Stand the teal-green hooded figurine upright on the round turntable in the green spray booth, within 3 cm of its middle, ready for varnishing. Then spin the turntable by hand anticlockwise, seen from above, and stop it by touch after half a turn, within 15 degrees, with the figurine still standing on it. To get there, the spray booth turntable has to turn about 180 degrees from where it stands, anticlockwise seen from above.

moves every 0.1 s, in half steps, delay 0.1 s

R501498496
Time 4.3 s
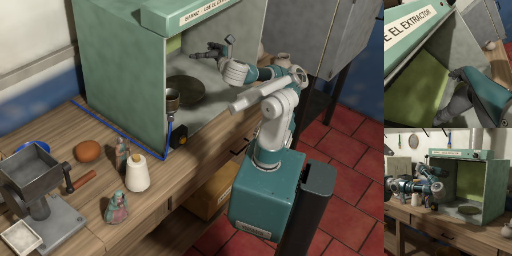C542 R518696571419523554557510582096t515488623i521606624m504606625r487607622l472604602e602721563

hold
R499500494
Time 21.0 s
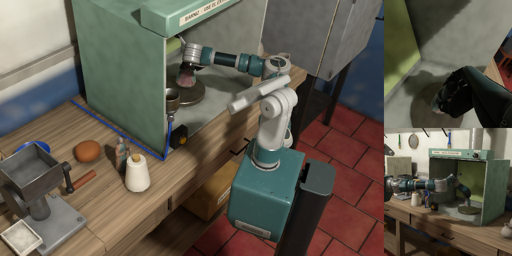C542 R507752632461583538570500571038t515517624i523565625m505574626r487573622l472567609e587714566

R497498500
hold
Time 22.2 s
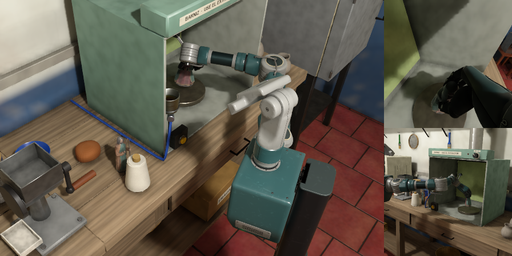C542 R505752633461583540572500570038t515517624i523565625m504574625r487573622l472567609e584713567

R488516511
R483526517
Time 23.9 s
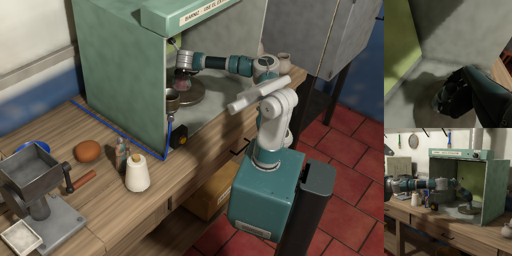C542 R502762637461583540572500570043t515513624i522566625m504576625r488575621l472568609e578714567

Rt501497500i500508500m500506500r500506500l500507500
Rt501493500i499516500m500512500r500511500l500517500
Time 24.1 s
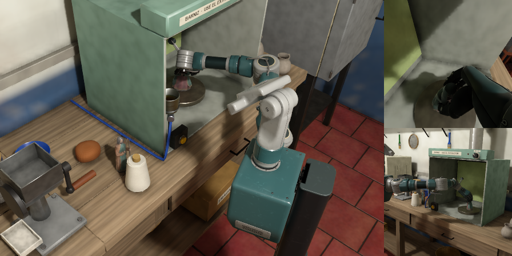C542 R502762637461583540572500570045t514512624i523568625m504577625r487577621l472570609e578714567

R502496494t501489500i499520500m500515500r500514500l500518500
R505488491t500489500i499518500m500513500r500513500l501515498
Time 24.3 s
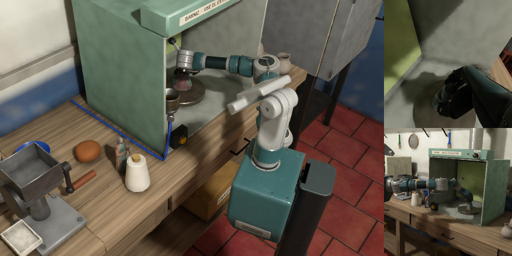C542 R502762637461583540572500570060t515508624i522579625m504585625r487585622l472582610e578714567

R512478486t500494500m500506500r500507500
R526468472m500501500l500505498
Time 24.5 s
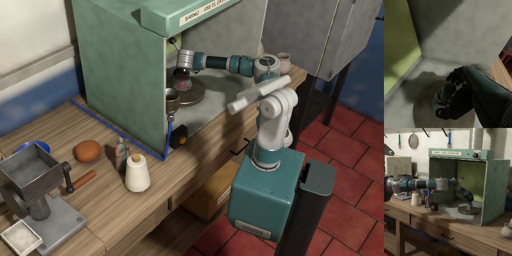C542 R502761636461583540572500570077t515500624i522591625m504594625r487593622l473591608e579714567

R541462456
R552466444
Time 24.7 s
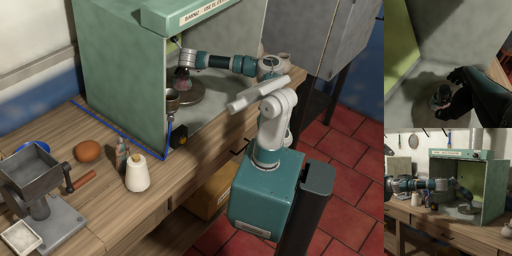C542 R505757633461583540572500570079t515499624i521593625m504594625r487594622l473593608e582714567

R553476443
R540486455
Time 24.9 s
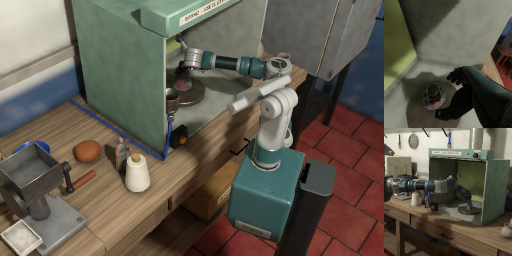C542 R511754628461583540572500570079t515499624i521593625m504594625r487594622l473593608e589716566

R526492469
R510496485
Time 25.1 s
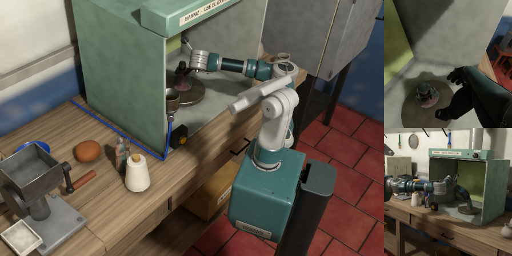C542 R515753624461583540572500570079t515500624i521593625m504594625r487594622l473593608e594718565

R504498493
hold
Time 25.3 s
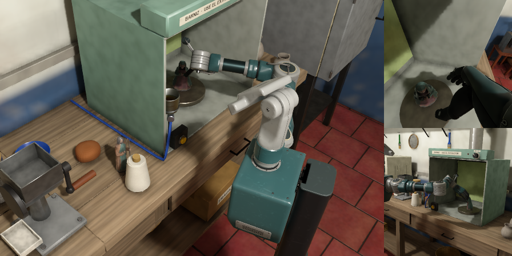C542 R515753623461583540572500570079t515500624i521593625m504594625r487594622l473593608e596719565

hold
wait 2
R504500498
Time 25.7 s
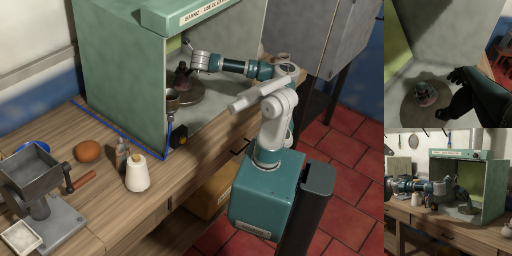C542 R515753623461583540572500570079t515500624i521593625m504594625r487594622l473593608e596719565

hold
hold
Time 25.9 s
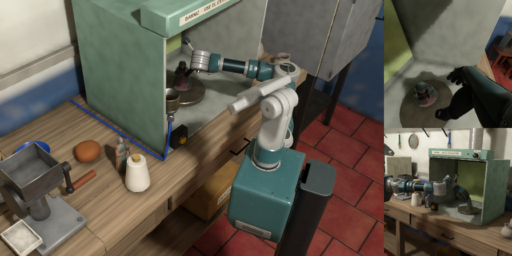C542 R516753623461583540572500570079t515500624i521593625m504594625r487594622l473593608e596719565

hold
Rt500501500
Rt516510502i500509498m500504500r500501500
Rt545535495i502523493m500515499r499510499l498505498
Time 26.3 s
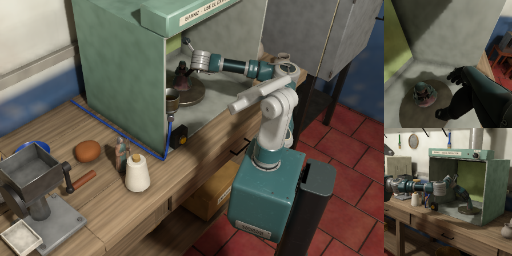C542 R516753623461583540572500570079t515500624i521593625m504594625r487594622l473593608e596719565

Rt555560477i503534485m500535495r498520496l495513493
Rt535576459i504535478m500550480r496538485l491521487
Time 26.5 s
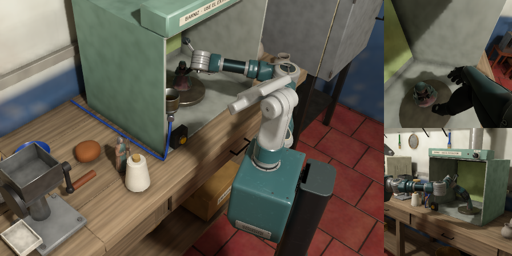C542 R516753623461583540572500570075t537512626i522604623m504600625r487597622l473594608e596719565

Rt497570456m500539478r496535482l490525480
Rt482544471i502511490m500520485r497525483l492519483
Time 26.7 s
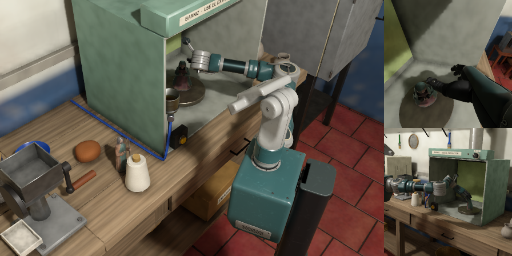C542 R516753623461583540572500570056t576559603i524629610m504632619r485618616l468604603e596719565

Rt489515490i501505495m500505495r499507494l496508492
Rt498499502i497492508m500494506r500498501
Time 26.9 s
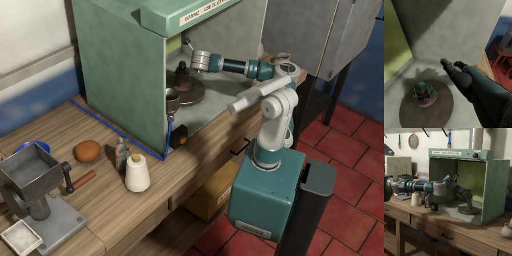C542 R516753623461583540572500570032t565598577i526639601m504651604r483639603l462619591e596719565

Rt497485511i491463525m499455522r501478513l500493506
Rt487473513i491430527m500410505r504429512l505459517
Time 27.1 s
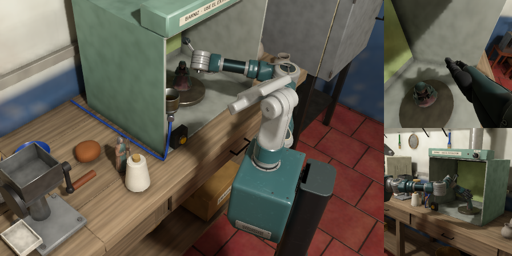C542 R516753623461583540572500570030t562599577i525639602m504650606r483639603l461621588e596719565

Rt474462507i495427514m502408465r507408476l513427498
Rt466459493i500447500m503445453r506432451l515433468
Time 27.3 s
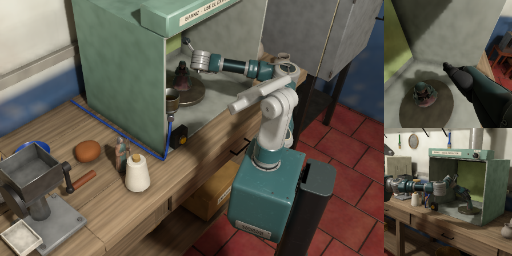C542 R516753623461583540572500570000t556586587i517602625m503598625r484608618l463606599e596719565

Ri501476496r503475459l503465458
Rt488486496i501491498l505492473
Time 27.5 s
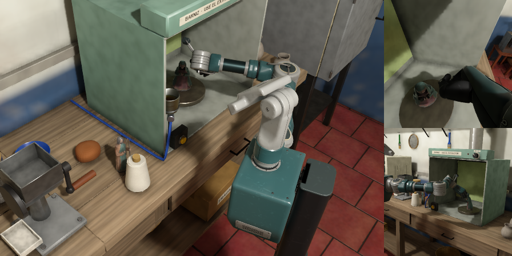C542 R516753623461583540572500570000t536561587i517558627m505546587r489543586l472546588e596719565

Rt495497498i500496499m500500494r500499494l503500491
Rt498498499i500498499r500500495l502500496
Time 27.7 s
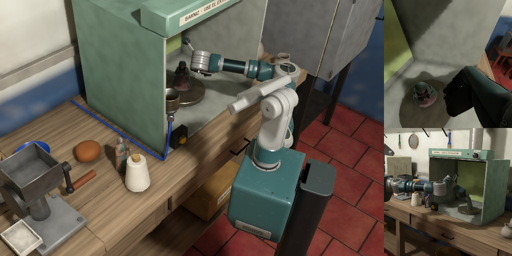C542 R516753623461583540572500570000t524546581i517550625m506543579r490540571l476539563e596719565

R495504496501496498500
R487514494501490498500t499499499
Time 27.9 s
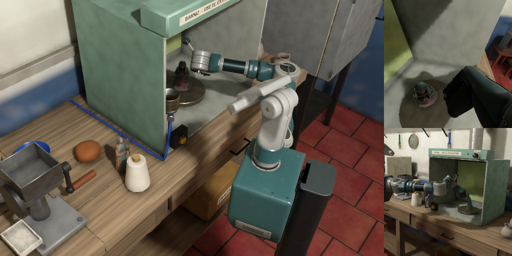C542 R516753623461583540572500570000t522545581i517549625m506544575r490540567l477539561e596719565

R472530490503482497500
R462544486505472497500t499500500
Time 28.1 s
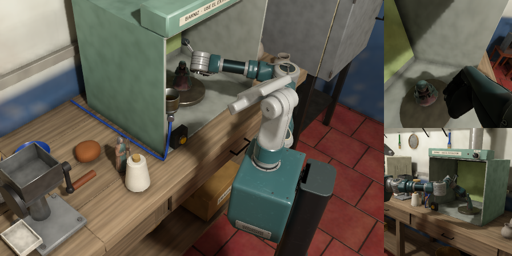C542 R514754623460583539569499572000t522544580i517548624m506544574r490540566l478539559e596719565

R452554486507466495500
R448560485505462494500
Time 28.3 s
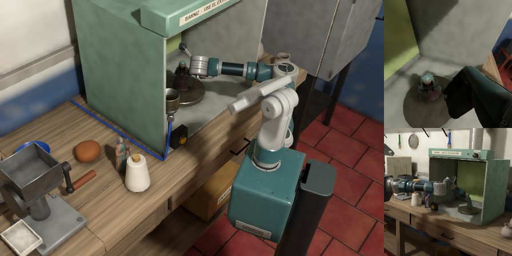C542 R510759622458583537563497578000t521544580i517548624m506544574r490540566l478539559e595719565

R445560485506460492500
R448560485506460492500
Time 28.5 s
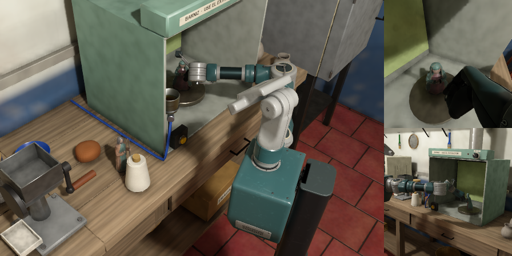C542 R505765620455583533552494585000t521544580i517548624m506544574r490540566l478539559e594719565

R455556488507464495500e482498503
R464552491505466497500
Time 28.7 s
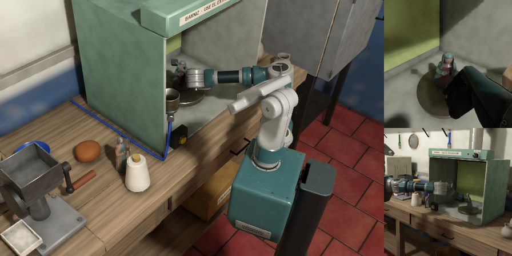C542 R499771619454584528539491592000t521544580i517548624m506544574r490540566l478539559e592720566

R475542495505472497500
R488536498503478497500
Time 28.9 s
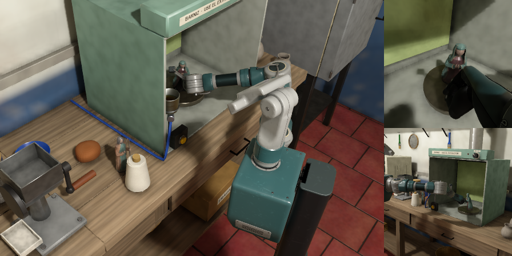C542 R494777618452584524528489595000t521544580i517548624m506544574r490540566l478539559e590719566

R497532497501486498500
R500528497
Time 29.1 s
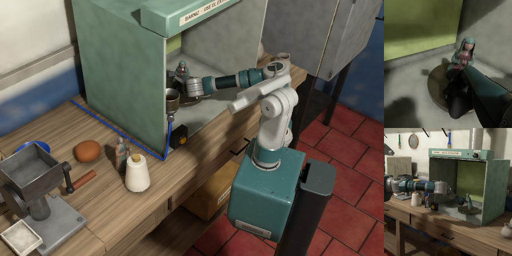C542 R493781618451585521520487597000t521544580i517548624m506544574r490540566l478539559e589720566

R501524496
R501516498
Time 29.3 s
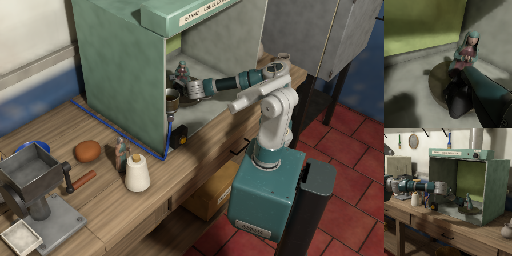C542 R493785618451585520517487598000t521544580i517548624m506544574r490540566l478539559e589720566

R503510497i499503501
hold
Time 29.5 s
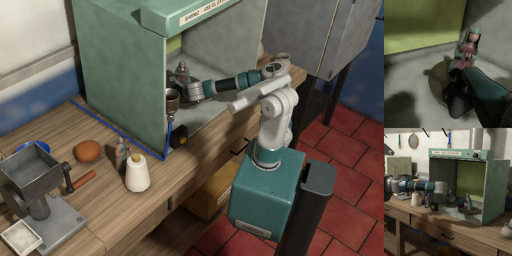C542 R493786618450584520517487598000t521544580i517548624m506544574r490540566l478539559e588720566

hold
R501510498
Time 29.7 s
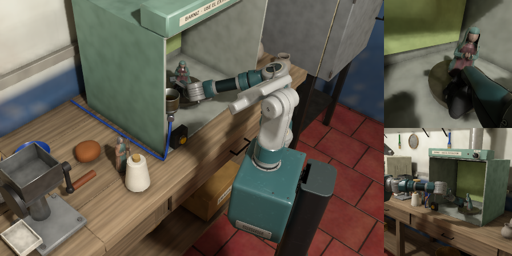C542 R493786618450584520517487598000t521544580i517548624m506544574r490540566l478539559e588720566

Ri500502501
R507510495
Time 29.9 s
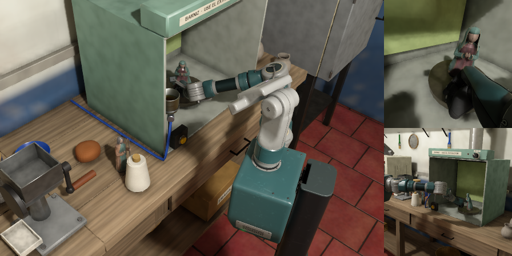C542 R493786618450584520517487598000t521544580i517548624m506544574r490540566l478539559e588720566

R512510492i500501500
R523508488500500497500i500499500
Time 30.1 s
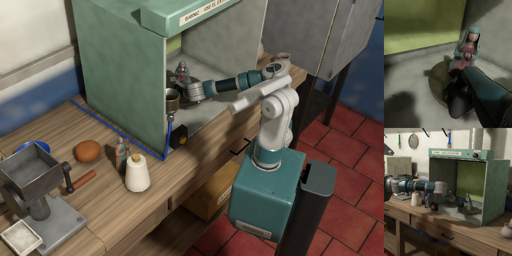C542 R493786618450584520517487598000t521544580i518548625m506544574r490540566l478539559e589720566

R533508486i500498499
R546508486501498498500
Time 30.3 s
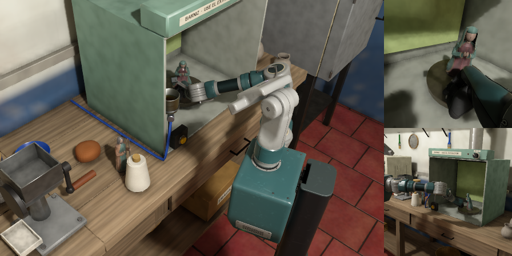C542 R495786617450584520517486598000t521544580i518547624m506544574r490540566l478539559e590721566

R554508488i500498499
R565508494501498498500
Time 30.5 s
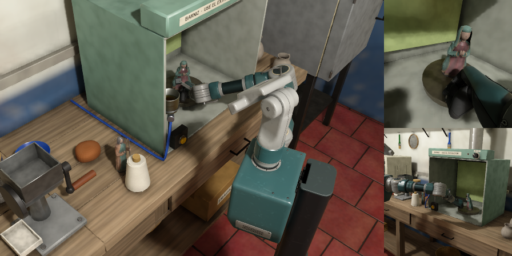C542 R500786616450584521516485598000t521544580i518546624m506544574r490540566l478539559e595722565

R571508502
R572508513501498498500i499500500e564520470
